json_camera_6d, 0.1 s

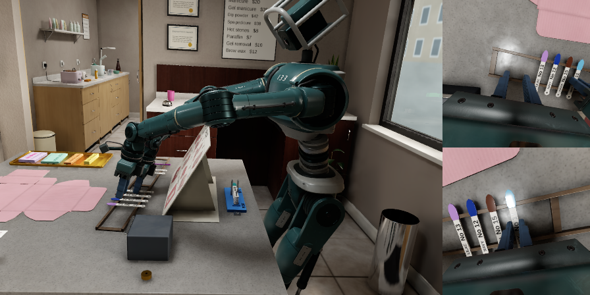R -323 160 1286, -32 91 27, 4 -28 96, 12. L -319 143 1072, -32 91 28, 6 -28 96, 28. Base. Camera 547, 5 -96 -28
{"right": {"position": [-0.323, 0.160, 1.286], "rotation": [-0.947, -0.317, -0.048, 0.044, -0.275, 0.960], "gripper": 0.012}, "left": {"position": [-0.319, 0.143, 1.072], "rotation": [-0.946, -0.322, -0.038, 0.055, -0.276, 0.960], "gripper": 0.028}, "base": [0.000, 0.000, 0.000]}

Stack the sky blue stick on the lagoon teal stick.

{"right": {"position": [-0.323, 0.153, 1.284], "rotation": [-0.947, -0.318, -0.048, 0.044, -0.275, 0.961], "gripper": 0.000}, "left": {"position": [-0.319, 0.143, 1.072], "rotation": [-0.946, -0.322, -0.038, 0.055, -0.276, 0.960], "gripper": 0.028}, "base": [0.000, 0.000, 0.000]}
